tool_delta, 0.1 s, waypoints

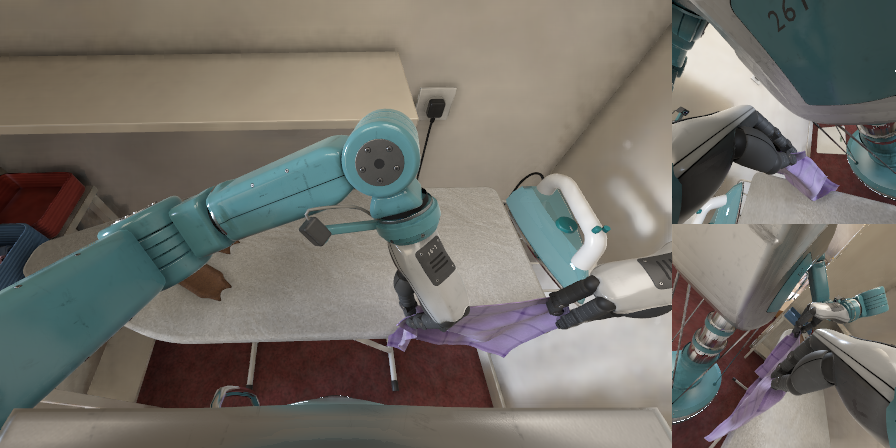R 294 381 125, -20 98 0, -98 -20 -3, 0, tips 15 41 125, 22 49 125, 4 48 126. L 101 380 127, 0 100 1, -66 0 75, 0, tips 15 -41 124, 22 -49 125, 6 -48 126. Base. Head 0 54. Camera 1464, 0 81 58, 100 0 0

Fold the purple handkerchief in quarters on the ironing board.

R500499500500500500500t505535483i496479488m501488493 L500500501t504470485i496522488m500512493 E499500
